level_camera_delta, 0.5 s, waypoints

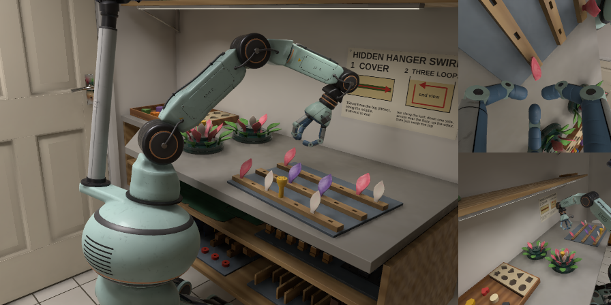R 247 401 1333, -54 84 -2, -74 -46 49, 24, tips 0 -20 132, 17 10 132, -17 10 132. Base. Camera 499, 1 32 95, 100 -2 0

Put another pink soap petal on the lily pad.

R473542481499500499501t500500500i500501500m500500501 B500500500
